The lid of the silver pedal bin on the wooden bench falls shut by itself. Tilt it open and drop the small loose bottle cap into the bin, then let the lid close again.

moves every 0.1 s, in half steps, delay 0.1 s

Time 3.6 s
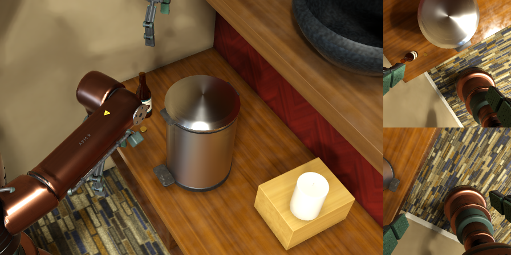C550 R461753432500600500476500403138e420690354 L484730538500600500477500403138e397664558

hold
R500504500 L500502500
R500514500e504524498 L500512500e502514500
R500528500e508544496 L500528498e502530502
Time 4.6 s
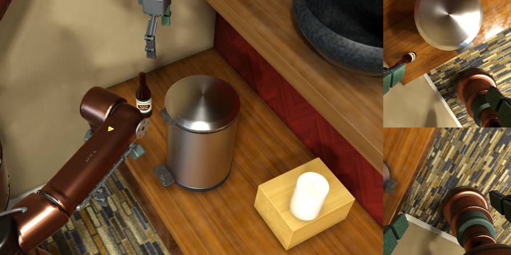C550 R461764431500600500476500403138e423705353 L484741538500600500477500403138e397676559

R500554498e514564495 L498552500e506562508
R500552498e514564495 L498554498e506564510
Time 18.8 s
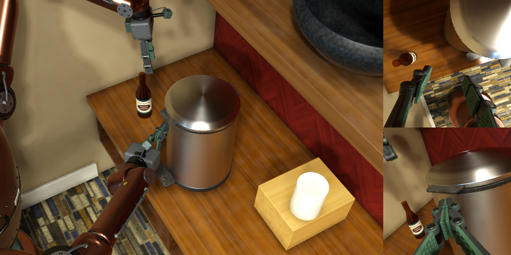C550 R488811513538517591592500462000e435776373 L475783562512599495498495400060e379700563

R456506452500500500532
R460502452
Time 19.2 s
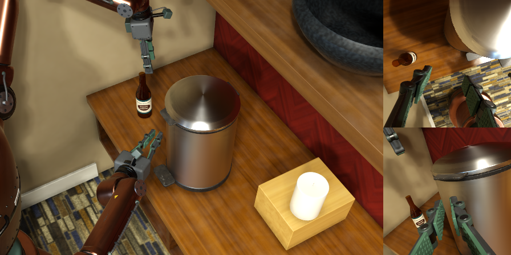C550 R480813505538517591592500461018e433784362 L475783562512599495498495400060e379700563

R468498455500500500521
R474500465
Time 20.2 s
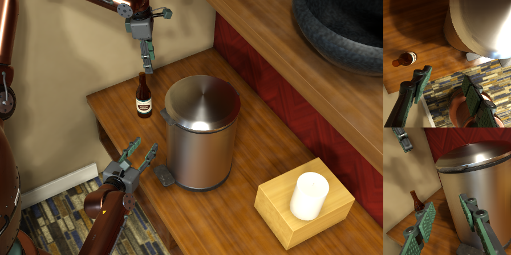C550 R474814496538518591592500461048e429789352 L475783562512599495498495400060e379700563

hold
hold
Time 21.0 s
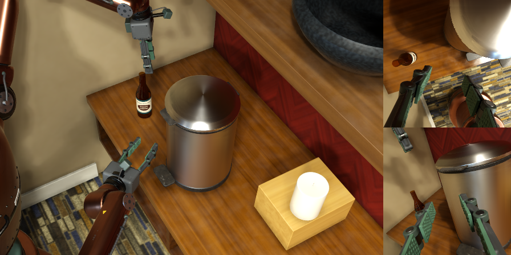C550 R474814496538518591592500461048e429789352 L475783562512599495498495400060e379700563

hold
hold
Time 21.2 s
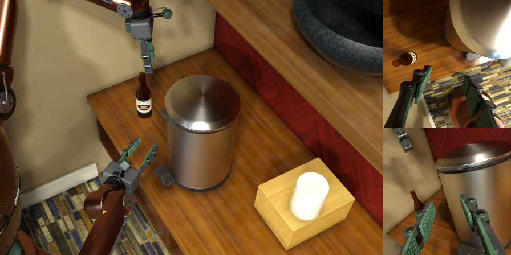C550 R474814496538518591592500461048e429789352 L475783562512599495498495400060e379700563

hold
hold
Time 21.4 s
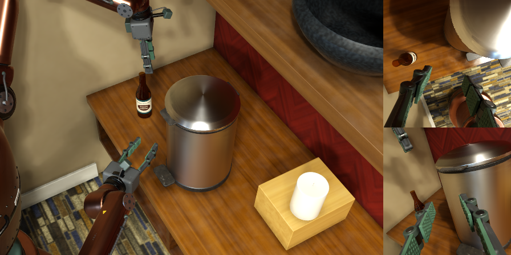C550 R474814496538518591592500461048e429789352 L475783562512599495498495400060e379700563

done
